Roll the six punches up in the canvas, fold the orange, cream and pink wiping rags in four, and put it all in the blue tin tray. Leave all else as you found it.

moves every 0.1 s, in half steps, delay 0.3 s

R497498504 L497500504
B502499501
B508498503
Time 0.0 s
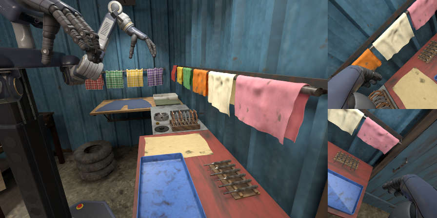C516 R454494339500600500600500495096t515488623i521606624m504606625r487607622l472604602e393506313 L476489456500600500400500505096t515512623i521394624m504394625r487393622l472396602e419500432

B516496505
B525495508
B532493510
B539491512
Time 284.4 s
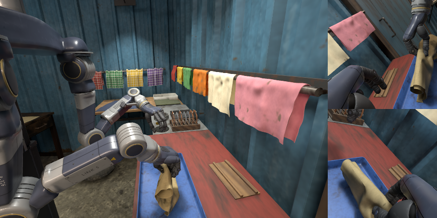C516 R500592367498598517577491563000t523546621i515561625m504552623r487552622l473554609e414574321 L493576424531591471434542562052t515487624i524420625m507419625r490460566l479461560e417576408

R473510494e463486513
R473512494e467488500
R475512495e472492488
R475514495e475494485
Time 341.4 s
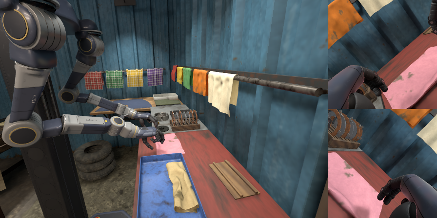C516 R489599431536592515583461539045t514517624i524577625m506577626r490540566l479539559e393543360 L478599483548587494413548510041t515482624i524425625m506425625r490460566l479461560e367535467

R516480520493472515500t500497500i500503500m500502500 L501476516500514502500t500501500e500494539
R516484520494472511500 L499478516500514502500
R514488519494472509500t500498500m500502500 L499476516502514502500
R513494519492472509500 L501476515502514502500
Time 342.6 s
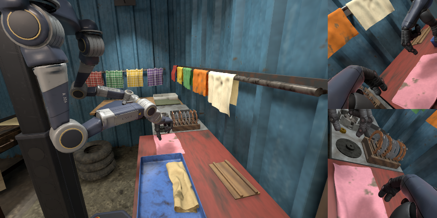C516 R498592443508599511549486586058t515510624i524583625m506583626r490540566l479539559e429549359 L480586493539590482417543536045t515483624i524423625m506423625r490460566l479461560e370533487

R506508520495472503500 L510486510502512500500
R509510518494472501500 L510484510502510502500
R507510518494470501500t500499500 L510484510502510502500
R506510520496470501500 L512486511502510502500
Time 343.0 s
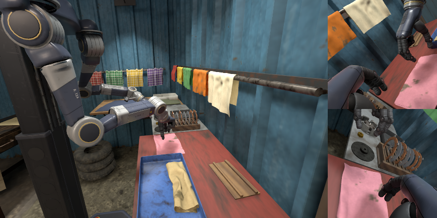C516 R501593448502600507526493596059t515510624i524584625m506584626r490540566l479539559e444546363 L483582496536591479421541546045t515483624i524423625m506423625r490460566l479461560e376533495

R506512520496472501500 L512488511502510502500
R507512518496474501500 L511488508502510502500
R505510513496478499500 L509488506502508500500
R502506509498484500500 L505492503502506500500
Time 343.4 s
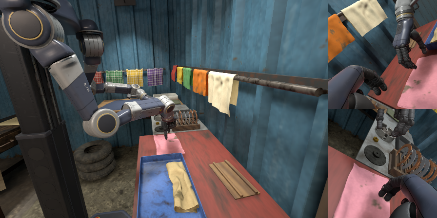C516 R502596452501600503506497600060t515509624i524584625m506584626r490540566l479539559e452542367 L485580499532592478424539551045t515483624i524423625m506423625r490460566l479461560e379532500

R499504504498490500500 L502494502
L500496498500502500500
L498498498
hold
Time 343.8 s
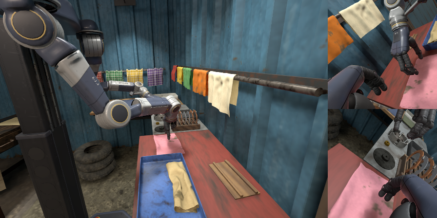C516 R504598456500600500489500599060t515509624i524584625m506584626r490540566l479539559e460538372 L487578501530593477427538557045t515483624i524423625m506423625r490460566l479461560e383531505

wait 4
L497498495
hold
hold
L498498498
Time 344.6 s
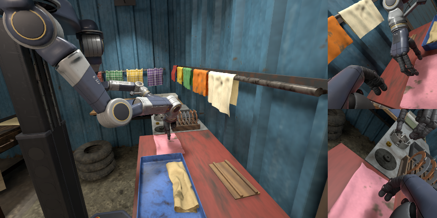C516 R504599456500600499488501599060t515509624i524584625m506584626r490540566l479539559e460537373 L487578501529593476427538557045t515483624i524423625m506423625r490460566l479461560e383530506

hold
R498500500
R498504500
R496510499502498500500
R496516499502496500500
R494520501500494500500
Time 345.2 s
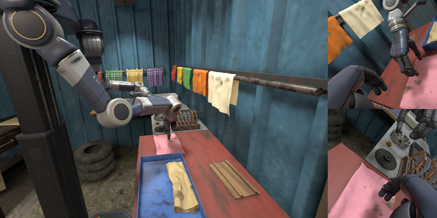C516 R504599456500600499488501599060t515509624i524584625m506584626r490540566l479539559e460537373 L487577501529593476427538557045t515483624i524423625m506423625r490460566l479461560e383531506

R491526502500494500500
R491530502502494500500
R493530503502494498500
R496526501
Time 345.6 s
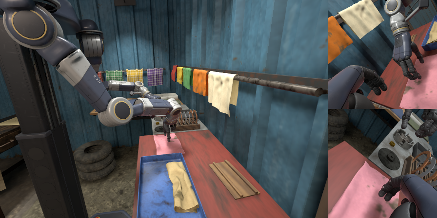C516 R503604457500600500484500599060t515509624i524584625m506584626r490540566l479539559e461537375 L487577501529593476427538557045t515483624i524423625m506423625r490460566l479461560e383530506

R498524500500498500500 L498498498
R498518498
R498512498
hold
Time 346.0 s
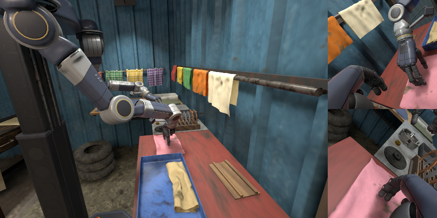C516 R502610457500600500481500598060t515509624i524584625m506584626r490540566l479539559e462535378 L487577501529593476427538557045t515483624i524423625m506423625r490460566l479461560e383530506

R497506495i500501500m500501500
Rm499502500
Rt500501500
hold
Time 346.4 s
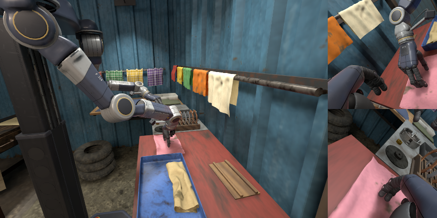C516 R502611458500600501481499598061t515508624i524584625m507584625r490540566l479539559e462535378 L487577501530593476427538557045t515483624i524423625m506423625r490460566l479461560e383530506

Rm500502501
Rt500506500i500497500m500498500
Rt501517499i499491500m500492500r500501498l500501498
Rt502528496i499486499m500487498r500500497l500500497
Rt502528495i499486499m500486498l501500497
Rt501518496i500488498m500489498r500500497l501501498
Rt500504500m500494500r500500497l501501498
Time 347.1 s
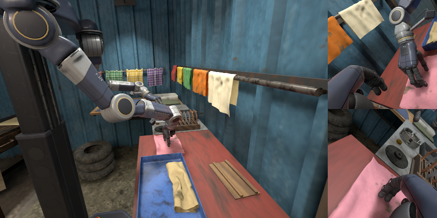C516 R502611458500600501481499598049t515516624i523580625m506580625r490540565l479539558e462535379 L487577501529593476427538557045t515483624i524423625m506423625r490460566l479461560e383531506

Rt499496502i500495500l500500498
Rt499494502i500498501m500499501r500500498l500500498
Rt499491502i500502501m500502501r500501500l501500500
Rt499487502i501507501m500507501r500500503l500500503
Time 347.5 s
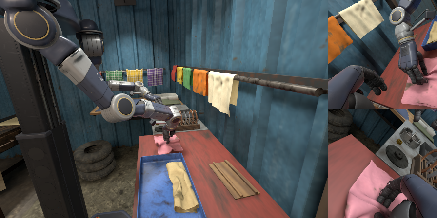C516 R502612458500600501481499598015t516537621i523567623m506567623r490540561l479540555e462535379 L487577501529593476427538557045t515483624i524423625m506423625r490460566l479461560e383531506

Rt499484502i501511501m500510501r500500504
Rt499485502i501511501m500510501r500500504
Rt500486501i500509501m500507501r500500502l500500502
Rt500489501i500506501m500505501r500500502
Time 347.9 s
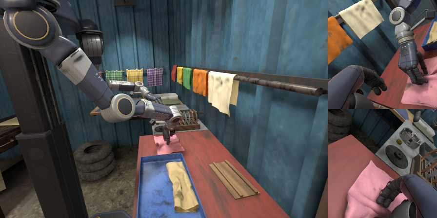C516 R502611458500600501481499598031t515526623i523571625m506572624r490540563l479540557e462535378 L487577501529593476427538557045t515483624i524423625m506423625r490460566l479461560e383530506

Rt500490501i500505501
Rt500499501i500500501m500499501l500499501
Rt501512499i500496499m500496499r500500499
Rt502525495i499489498m500490497r500500497l500500498
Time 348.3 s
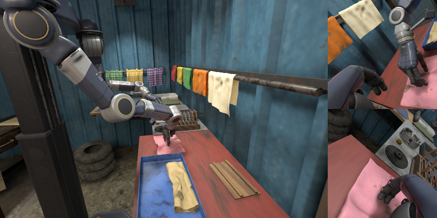C516 R502611458500600501481499598048t515515624i523578625m506579625r490540566l479540558e462535379 L487577501529593476427538557045t515483624i524423625m506423625r490460566l479461560e383530506

Rt503536490i499484496m500485495l501500497
Ri499486498m500487497r500500497
Rt500510498i500492499m500494500r500500497l501501498
Rt499495504i500498501m500499502r500500497l501501498
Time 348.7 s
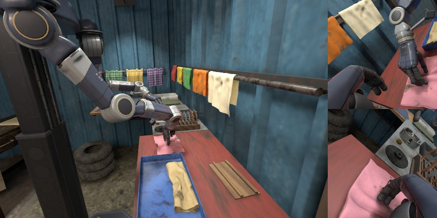C516 R502611458500600501481499598028t516529622i523572624m506572623r490540564l478539558e462535378 L487577501529593476427538557045t515483624i524423625m506423625r490460566l479461560e383530506

Rt499492504i500500501m500501502l500500499
Rt499487504i500504501m500504501r500500502l501500501
Rt499482504i501508502m500507502l500500503
Rt499483503i501509502m500508502l500500503
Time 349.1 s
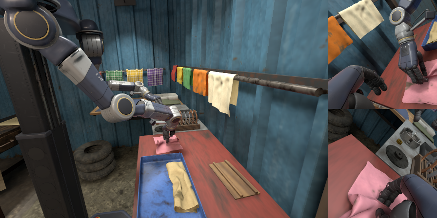C516 R502612458500600501481499598007t516541620i523563624m506564623r491540561l479540555e462535379 L487577501529593476427538557045t515483624i524423625m506423625r490460566l479461560e383530506

Rt499486502i501510502m500507502r500500502l500500503
Rt499489501i501509501m500505501r500500502l500500502
Rt499491501i501508501m500504501
Rr499500502l500499501
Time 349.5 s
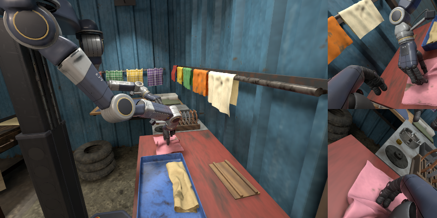C516 R502611458500600501481499598028t515526624i523568625m506570625r491540563l479540558e462535378 L487577501529593476427538557045t515483624i524423625m506423625r490460566l479461560e383530506

Rt500505500i500499500m500499500
Rt502517497i499492498m500493498r500501499l500500499
Rt503529492i499486497m499487496r500500497l501500497
Rt504533489i499483496m499485495
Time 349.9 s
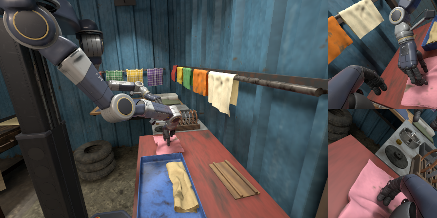C516 R502611458500600501481499598040t514519624i524574626m506574625r490540566l479539559e462535378 L487577501529593476427538557045t515483624i524423625m506423625r490460566l479461560e383530506

Rt502518494i499490498m500491497r500500497l501500497
Rt500502501i500496500m500497500r500500497
Rt499499501i500498500m500498500l500500498
Rt499495502i500500501m500500501r500501500l501500500
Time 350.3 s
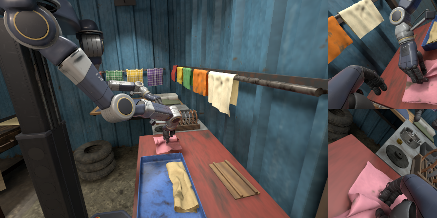C516 R502612458500600501481499598002t517544618i523561623m506562622r490540563l479539557e462535379 L487577501529593476427538557045t515483624i524423625m506423625r490460566l479461560e383531506

Rt499488503i500504501m500504502r500500502l500500502
Rt499484504i501506502m500506503l500500504
Ri501507502m500506502r500500502
Rt499490502i501508502r500500502
